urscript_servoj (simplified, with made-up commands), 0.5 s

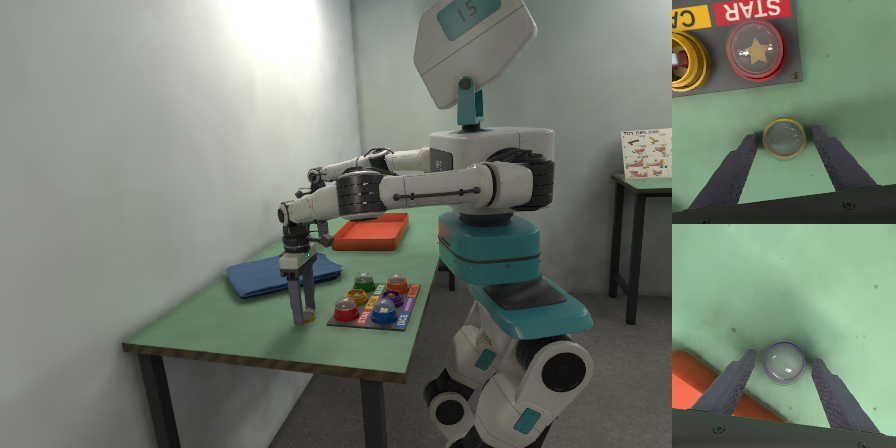R joints 86 61 -103 29 -76 80 -45, 457 -676 18, 0 0 -100, 22 -97 0, 73. L joints 92 8 -106 73 -83 76 -135, 507 14 18, 0 0 -100, 32 95 0, 73. Torso joints 317. Base. Camera 415 1025 485, -1 -97 -24, -100 3 -9
right: servoj([1.4946, 1.0573, -1.8026, 0.5099, -1.3265, 1.3977, -0.7889])
right: rq_move(110)
left: servoj([1.6105, 0.1442, -1.8516, 1.2785, -1.4542, 1.3181, -2.3544])
left: rq_move(110)
set_torso([0.317])
set_base([0.000, 0.000, 0.0000])

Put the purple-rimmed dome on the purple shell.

right: servoj([1.5018, 1.0734, -1.8074, 0.5463, -1.3369, 1.3865, -0.7681])
right: rq_move(167)
left: rq_move(168)
set_base([0.000, 0.000, -0.0003])
